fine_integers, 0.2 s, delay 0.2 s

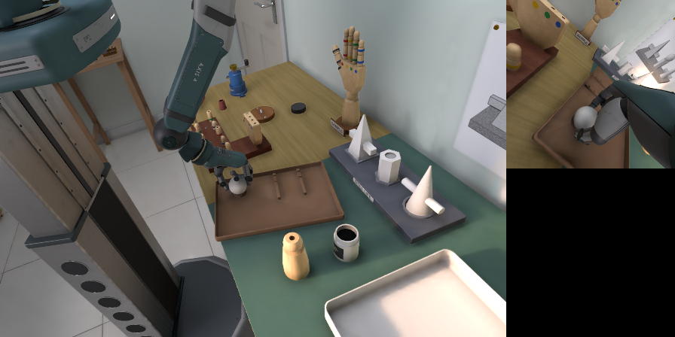R 320 41 38, 0 0 -100, 100 10 0, 28, tips 15 16 124, 15 75 125, 6 44 71. Camera 434 -569 602, -8 76 -65, 98 -4 -17
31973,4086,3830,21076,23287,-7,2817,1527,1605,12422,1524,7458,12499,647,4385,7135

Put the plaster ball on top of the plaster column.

31964,4099,7195,21075,23281,-6,1292,1627,3505,12122,1715,5627,12108,648,4389,6668
